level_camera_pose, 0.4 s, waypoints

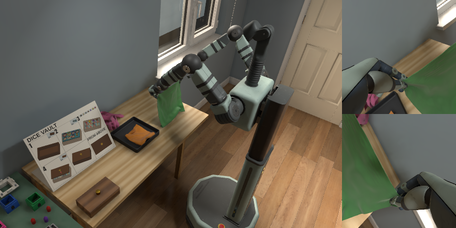R 130 978 1600, 5 99 11, -90 0 43, 0, tips 12 37 105, 19 42 106, 2 40 106, -10 38 102. L -12 975 1412, 22 94 27, 77 0 -63, 0, tips 12 -40 104, 22 -43 106, 2 -39 105, -8 -36 47. Base. Camera 1194, 5 62 79, 100 -8 0
R532745650505599511410500543000t500500500i500500500m500500500r500500500 L497744603522594527577500437000t500500500i500500500m500500500r500500500 B500500500

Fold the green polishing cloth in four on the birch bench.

R529749653505599511409500542000t502515494i497491496m502494497r500501500 L493749606521594526577500437000t502486494i495510496m503504497r500501501
